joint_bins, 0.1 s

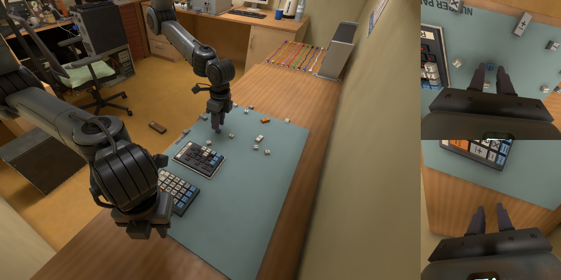R joints -14 2 -1 108 19 -95 43, 348 -270 100, 0 0 -100, 87 49 0, 28. L joints -24 8 -20 109 5 -83 17, 261 161 47, 0 0 -100, 0 100 0, 28. Torso joints 626. Base. Camera 526 -348 537, -35 61 -71, 85 52 2

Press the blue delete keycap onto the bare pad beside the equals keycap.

128 128 128 128 128 128 128 76 129 127 128 125 128 131 128 76 128 128 128 128
